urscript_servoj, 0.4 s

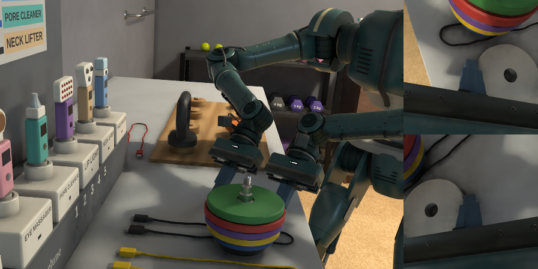R joints 71 40 -93 99 -153 55 73, 591 -145 17, 72 10 -69, 14 -99 0, 0. L joints 78 8 -104 85 -149 77 100, 571 -5 16, 72 10 -69, 14 -99 0, 0. Torso joints 361. Base. Camera 1291 433 434, -71 -64 -30, -68 73 6
servoj([1.2351, 0.6978, -1.6275, 1.7316, -2.6683, 0.9630, 1.2810]) # right
rq_move(255) # right
servoj([1.3613, 0.1411, -1.8087, 1.4819, -2.5942, 1.3505, 1.7535]) # left
rq_move(255) # left
set_torso([0.361])
set_base([0.000, 0.000, 0.0000])

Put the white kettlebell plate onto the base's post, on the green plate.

servoj([1.2618, 0.6937, -1.6351, 1.7691, -2.6403, 0.9552, 1.2810]) # right
rq_move(254) # right
servoj([1.3717, 0.1320, -1.7884, 1.5045, -2.5902, 1.3421, 1.7525]) # left
set_base([0.000, 0.000, -0.0002])
